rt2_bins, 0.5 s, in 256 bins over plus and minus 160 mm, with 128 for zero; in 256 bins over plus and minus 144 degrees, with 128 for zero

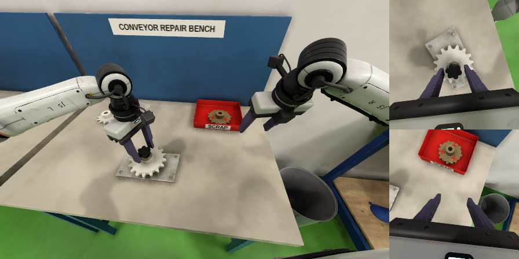R 457 -260 166, 37 -2 -93, -5 -100 0, 76. L 466 119 94, 0 0 -100, -83 56 0, 58. Base. Head -9 45. Camera 150 -12 496, 70 -10 -71, -15 -99 0

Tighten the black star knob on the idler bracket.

0 128 128 128 128 128 128 103 128 128 128 128 128 181 139 128 128 128 128 128
